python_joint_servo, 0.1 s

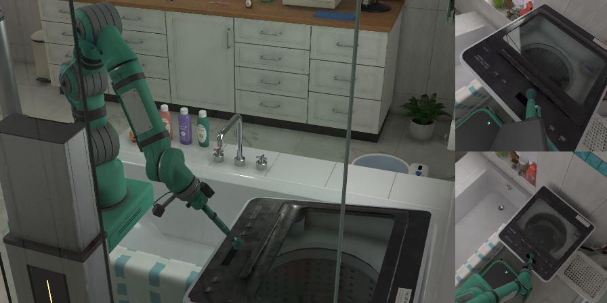R joints 118 -3 24 124 59 34 -150, -31 -471 961, 24 -52 -82, -62 -73 28, 40. Torso joints 581. Camera -1315 -967 1993, 81 33 -48, 37 -93 -2
arm.servo_j([2.055, -0.045, 0.414, 2.157, 1.023, 0.599, -2.610])
arm.gripper.move(0.040)
torso.move(0.581)

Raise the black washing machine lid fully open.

arm.servo_j([2.052, -0.037, 0.428, 2.145, 1.043, 0.592, -2.627])
